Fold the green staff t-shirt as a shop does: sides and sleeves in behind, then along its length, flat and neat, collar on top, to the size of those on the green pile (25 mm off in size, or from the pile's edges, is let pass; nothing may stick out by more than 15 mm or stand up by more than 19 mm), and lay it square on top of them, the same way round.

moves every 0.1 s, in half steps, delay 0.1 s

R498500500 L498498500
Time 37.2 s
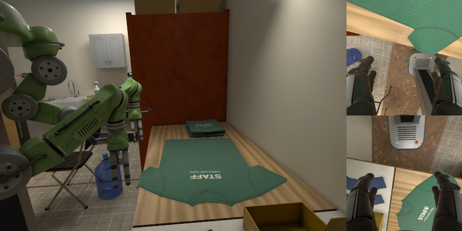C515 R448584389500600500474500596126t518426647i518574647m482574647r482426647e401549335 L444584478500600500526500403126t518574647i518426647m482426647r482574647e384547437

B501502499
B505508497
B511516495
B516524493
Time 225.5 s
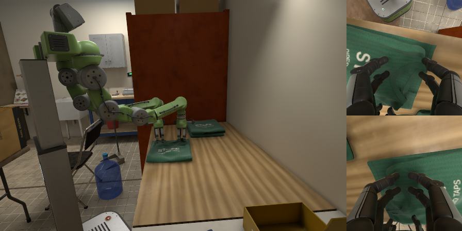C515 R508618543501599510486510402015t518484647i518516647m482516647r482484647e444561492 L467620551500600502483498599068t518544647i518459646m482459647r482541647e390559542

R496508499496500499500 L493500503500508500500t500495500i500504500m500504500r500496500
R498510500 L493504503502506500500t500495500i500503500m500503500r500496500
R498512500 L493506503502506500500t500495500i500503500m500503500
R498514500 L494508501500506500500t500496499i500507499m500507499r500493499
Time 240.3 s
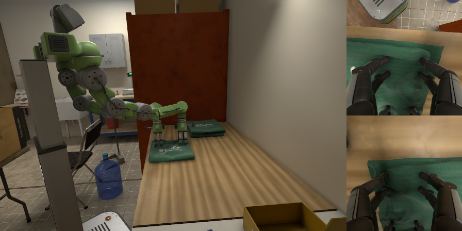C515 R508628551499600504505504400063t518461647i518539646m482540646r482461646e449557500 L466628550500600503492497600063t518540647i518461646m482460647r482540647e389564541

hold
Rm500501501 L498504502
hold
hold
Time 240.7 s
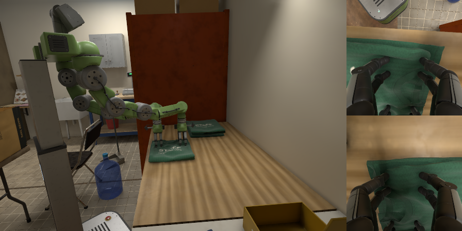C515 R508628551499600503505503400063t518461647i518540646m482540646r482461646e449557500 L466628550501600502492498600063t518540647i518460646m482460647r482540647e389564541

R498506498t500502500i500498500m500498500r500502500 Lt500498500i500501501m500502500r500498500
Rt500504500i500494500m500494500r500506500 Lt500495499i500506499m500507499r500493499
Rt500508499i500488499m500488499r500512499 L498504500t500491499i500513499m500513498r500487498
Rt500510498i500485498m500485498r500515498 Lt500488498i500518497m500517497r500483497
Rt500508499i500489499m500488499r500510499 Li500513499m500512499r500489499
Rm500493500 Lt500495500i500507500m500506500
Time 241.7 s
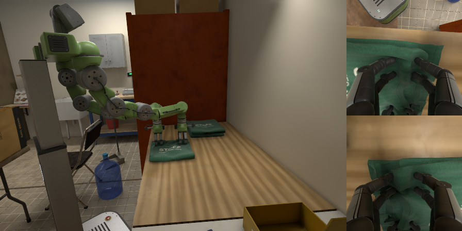C515 R508628551499600503505503400043t518469646i518528646m482530646r482471646e449557500 L466628550501600503492497600041t518530646i518473645m482473645r482528645e389564541

Ri500508501m500506501r500493500 Lt500506501i500490502m500491502r500506501
Rt500497500i500507501m500506501r500495500 Li500492502m500492502
Ri500507501r500496500 Lt500503500i500492501
Rt500502500i500501501m500502501r500502500 Lt500499500i500498500m500499500r500499500
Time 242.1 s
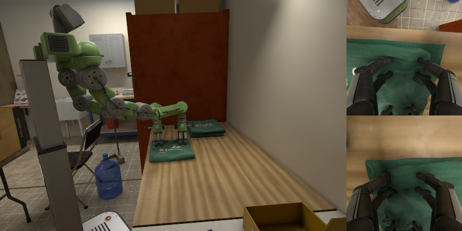C515 R508628551499600503505504400055t518463647i518535646m482534646r482463647e449557500 L466628550501600503492497600055t518536647i518466646m482465647r482535646e389564541

R497506497t500506499i500493499m500494500r500507499 L497506497t500495499i500506499m500507499r500494499
Rt500512498i500484497m500485498r500516497 Lt500490498i500514497m500514497r500487497
Rt500516496i500476494m500477495r500523494 Lt500485497i500521496m500521495r500480495
Rt500513497i500481495r500519495 Lt500486497i500519496m500519495r500482496
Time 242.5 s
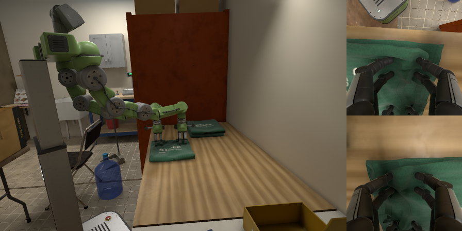C515 R508628551499600503505503400033t518474645i518523644m482525645r482475644e449557500 L466629550501600503492498600036t518528645i518476644m482476645r482524644e389564541

Rt500508499i500490498m500488498r500511498 L498504502t500491499i500512498m500511498r500489498
R498504500t500503501i500499502m500496501r500504501 Li500504501m500503501r500496501
Rt500500502i500502503m500499502r500501502 Lt500499501i500500502m500499502r500501502
Ri500502502m500500501r500500501 Lt500500501i500499502m500498502r500502502
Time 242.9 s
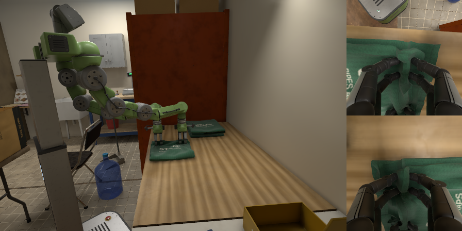C515 R508628551499600504505504400020t518480645i518516644m482518644r482481644e449557500 L466629550501600503492497600021t518521644i518483644m482484644r482516644e389564541

Ri500502501m500500501r500500501 Lt500500501i500499501
Rt500498500i500504501m500502501r500498501 Lt500501501i500497501m500496501r500504501
Rt500495501i500509502m500507502r500494502 Lt500505501i500492502m500492502r500508502
Rt500493501i500511502m500510502r500492502 Lt500507501i500489502m500489502r500510502
R497506497t500494501i500511502m500510502r500493501 Lt500507501i500489502m500489502r500509502
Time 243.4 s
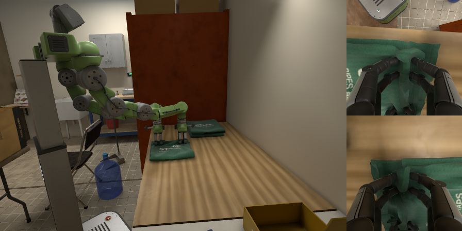C515 R508628551499600504505504400027t518476646i518520645m482520645r482477646e449557500 L466629550501600503492497600027t518523646i518480645m482480645r482522646e389564541

Rt500495501i500510502m500510502r500494501 Lt500505501i500490502m500490502r500508501
Ri500509501m500509501 Lt500504501i500491501m500491501
Rt500498500i500508501m500509502r500496500 Li500492501m500492501r500505500
Rt500502500i500503501m500503502r500501500 Lt500499501i500497501m500498501r500499500
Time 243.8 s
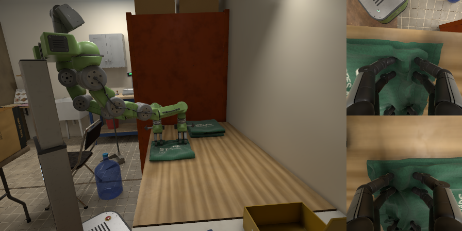C515 R508628551499600504505504400041t518470647i518528646m482527646r482471647e449557500 L466629550501600503492497600041t518529647i518472646m482472646r482530647e389564541

Rt500505499i500495500m500496500r500506499 Lt500496499i500506499m500506499r500493498
Rt500510498i500487498m500488498r500514497 Lt500490497i500515497m500515497r500483496
Rt500514496i500480494m500482495r500520494 Lt500484495i500523493m500523493r500476493
Rt500513496i500482494m500482495r500519494 Lt500485495i500522493m500521493r500479493
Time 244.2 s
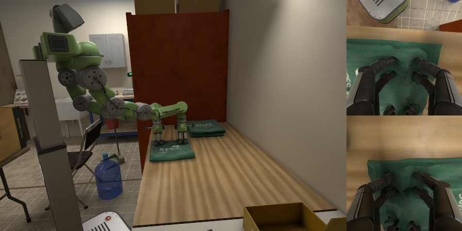C515 R508629551499600504505504400023t518479645i518518645m482520644r482480645e449557500 L466629550501600503492497600022t518521644i518483644m482483644r482517644e389564541

Rt500508498i500488497m500487497r500513497 Lt500489498i500515496m500514496r500487496
Rt500504500i500496500m500493499r500507499 Lt500495499i500507499m500505499r500495499
Rt500501500i500499501m500497500r500504500 Lt500498501i500502501m500501501r500498501
Rt500502500i500497500m500495500r500505499 L496504501i500501501m500500501r500498501
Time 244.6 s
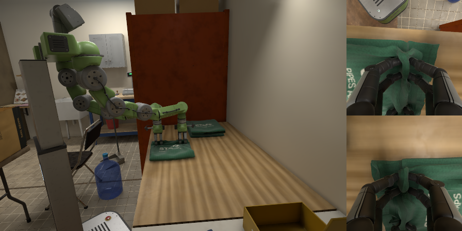C515 R508629551499600504505504400013t518484645i518513644m482515644r482484644e449557500 L466629550501600503492497600011t518516644i518489643m482490642r482512643e389564541

Rt500503499i500495499m500494499r500506499
Rt500505499i500493498m500491498r500509498 Lt500496500i500504500m500503500r500496500
Rt500511496i500486494m500484494r500517494 Lt500493498i500509497m500509497r500491497
Rt500515494i500480491m500478490r500522490 Lt500490497i500513495m500512496r500488495
Rt500519491i500474486m500472486r500528486 Lt500485494i500520491m500519492r500481491
Rt500519491i500474486m500474486r500527486 Lt500483493i500523489m500521490r500478489
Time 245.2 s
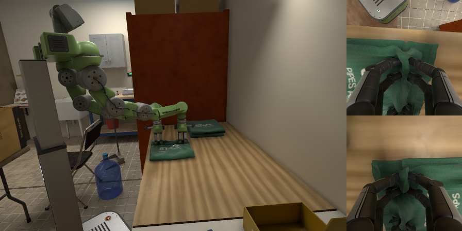C515 R508628551499600504505504400007t518487644i518510643m482511643r482488644e449557500 L466629550501600503492497600009t518514645i518489644m482490643r482511644e389564541

Rt500520491i500474486m500474486r500527486 Lt500480491i500527486m500525486r500474486
Rm500474486 Lt500480490m500526485r500473485
Rt500520490i500474485r500527485 Lt500479490i500527485r500472485
Ri500473485r500528485 Lm500526485r500472484
Rm500473486
Lt500479489m500527485r500472484
hold
Rt500520490m500473485
Lm500527484
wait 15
R497504497 L496504501
R497498497 L496498501
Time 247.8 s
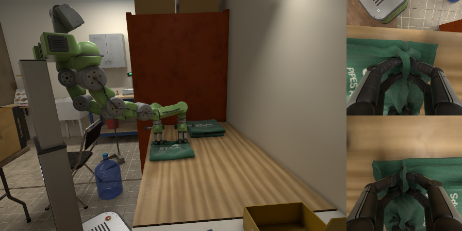C515 R508628551499600504505504400006t518488645i518510644m482509643r482489644e449557500 L466628550501600503492497600004t518512645i518492643m482492644r482510644e389564541

R497490497502500498500 L496490499498502502500
R497480497504500499500i500472485 L497480497
R497472495 L497472497498502500500i500528484r500471483
R499468496504500501500r500529484 L497468497496500499500
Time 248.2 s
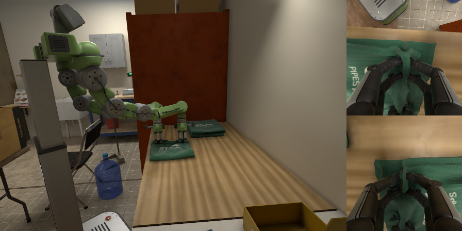C515 R508625550499600506505506400005t518487645i518509644m482509643r482489644e448558499 L466625550500600502493498600004t518512645i518492643m482492644r482510644e389563541

R497468495506500501500t500521489i500472484m500473485 L497470497494500499500
R497468493508500500500 L499470496494502499500
R498470491508500500500 L497470493494502501500
R500472490508500502500 L498472491494500501500
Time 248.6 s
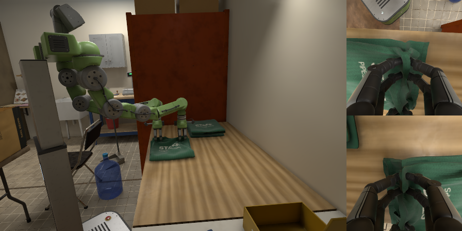C515 R508619550500599510505510401005t518487645i518509644m482509644r482489644e447558496 L466620549501600498494502600004t518512645i518492644m482492644r482510644e389560542

R500476490506500501500 L498474491494500501500
R500478490506500501500 L497478493
R500482492 L499482494496500499500
R497488493502500500500 L499490496
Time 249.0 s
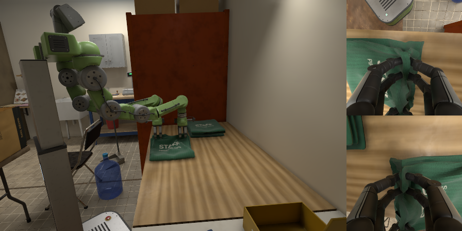C515 R509615548498599515505515401005t518487645i518509644m482509644r482489645e446558493 L466615547500600495494505600004t518512645i518492644m482492644r482510644e389558542

hold
hold
L496498499
hold
hold
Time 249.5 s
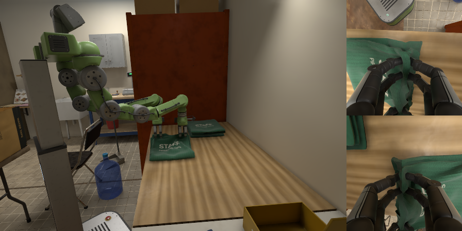C515 R509614547498599515505515401005t518487645i518509644m482509644r482489645e446558493 L466614546501600494494506600004t518512645i518492644m482492644r482510644e389558542

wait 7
R498496500 L498496500
R498494498502500498500 L498494498
R499490496 L497490495498502500500
R497486493502500500500 L497488493
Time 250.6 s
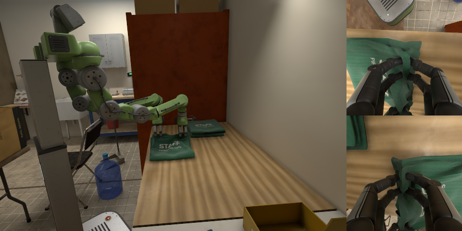C515 R509613547499599516505516401005t518487645i518509644m482509644r482489645e446558493 L466613546501600493494507600004t518512645i518492644m482492644r482510644e389558542

R498480489504500501500 L498482491498500500500
R501478488 L499478487496500499500
R501474484504500499500 L499474485
R502470482506500499500 L498472483496502501500
